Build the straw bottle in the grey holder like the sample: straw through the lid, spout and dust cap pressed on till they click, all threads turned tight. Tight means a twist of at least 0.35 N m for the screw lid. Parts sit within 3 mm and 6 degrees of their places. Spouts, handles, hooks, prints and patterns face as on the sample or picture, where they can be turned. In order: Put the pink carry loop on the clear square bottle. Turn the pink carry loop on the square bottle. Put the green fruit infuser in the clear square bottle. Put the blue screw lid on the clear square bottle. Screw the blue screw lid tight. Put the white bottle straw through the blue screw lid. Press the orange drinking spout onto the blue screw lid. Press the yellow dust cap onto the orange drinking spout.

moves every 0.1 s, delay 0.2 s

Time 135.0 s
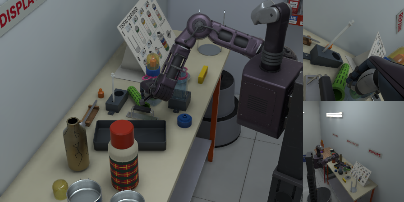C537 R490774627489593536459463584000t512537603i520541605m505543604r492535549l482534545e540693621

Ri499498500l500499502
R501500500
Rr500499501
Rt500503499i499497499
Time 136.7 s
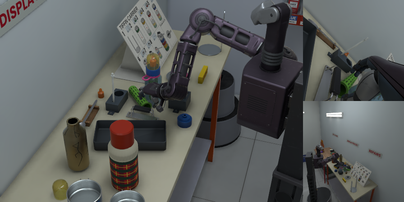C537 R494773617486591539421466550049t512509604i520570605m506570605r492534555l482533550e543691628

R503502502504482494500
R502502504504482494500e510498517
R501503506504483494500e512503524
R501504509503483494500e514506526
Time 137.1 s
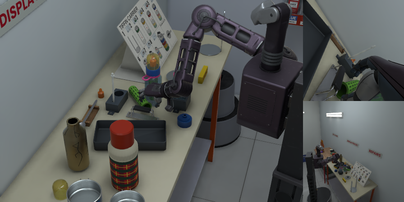C537 R494774618484590540408471527049t512508604i520570605m506570605r492534555l482533550e547690635

R501504511503483495500e516505527
R501505511504483495500e516508526
R500505512504483494500e517508525
R500504510503486495500e515506520
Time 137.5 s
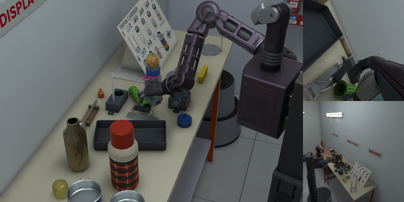C537 R495775622481590540402479502049t512508604i520570605m506570605r492534555l482533550e553693645

hold
R500500500
R500500498500500500500
hold
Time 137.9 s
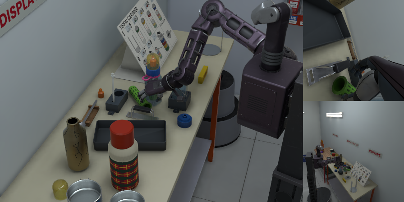C537 R495777625480589540402484485049t512508604i520570605m506570605r492534555l482533550e557695651

R500501500
R498507505e503511508
R495514510501499500500e504522512
R494517510e504526512
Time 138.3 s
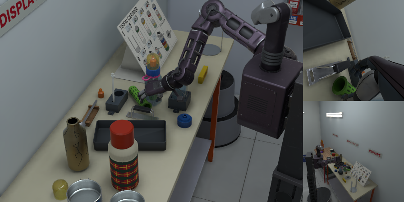C537 R494777626480589540402484485049t512508604i520570605m506570605r492534555l482533550e557696652

R493516507e504527511
R494514505500500501500e503524508
R495511504e502519505
R496508502e502514504
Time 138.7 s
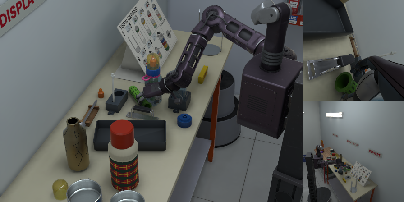C537 R492784630479589541402484484049t512508604i520570605m506570605r492534555l482533550e559707656

R497505501e502511503
R499504500e501506501
Re500503500
hold
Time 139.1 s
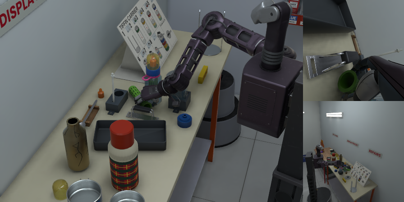C537 R490788631479589541403484484049t512508604i520570605m506570605r492534555l482533550e559712657

hold
hold
Rt501506500i500495500m500495500e501503501
R499499499e502505502
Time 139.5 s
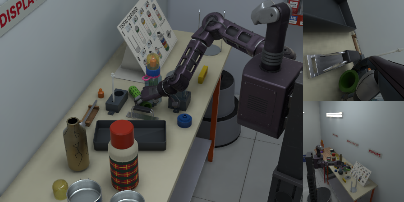C537 R490788631479589541403484484049t512508604i520570605m506570605r492534555l482533550e559712657

Rt500506500i500495500e502505502
Rt500505500i500495500m500501500
Rt500499500i500495500m500501500
Ri500495500
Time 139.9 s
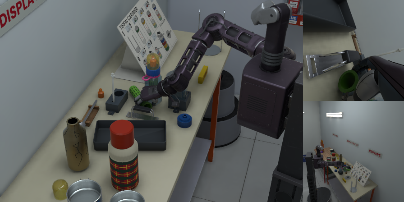C537 R490788631479589541403484484039t512514605i520564605m506567605r492534555l482533550e560713658

hold
R501497497t501507499m500497499
R501494496t501513498i499496499m499495499r500500498l500500498
R501489494t501517497i499493498m499493499
